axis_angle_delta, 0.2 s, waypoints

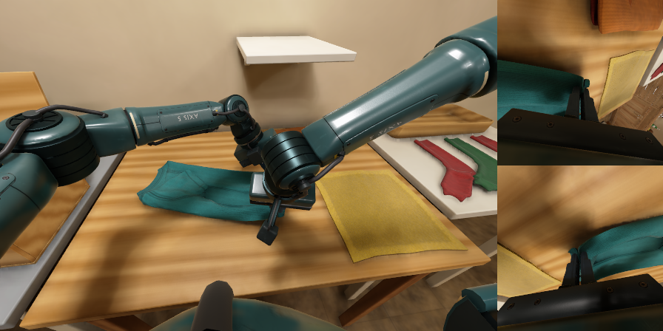R 372 -113 838, 35 -10 -93, 28 96 0, 5. L 483 -139 831, -19 -52 -83, -22 -80 55, 5. Base. Head -8 40. Camera 114 -12 1187, 76 -11 -64, -14 -99 0

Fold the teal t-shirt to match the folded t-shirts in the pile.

right position: 0.2 0.9 2.7; rotation: -0.88 0.23 -0.41 0.1; gripper: 0.7
left position: 0.4 1.0 2.7; rotation: -0.95 0.31 0.01 4.6; gripper: 0.0
base: 0.0 0.0 0.0
head: 0.1 0.1
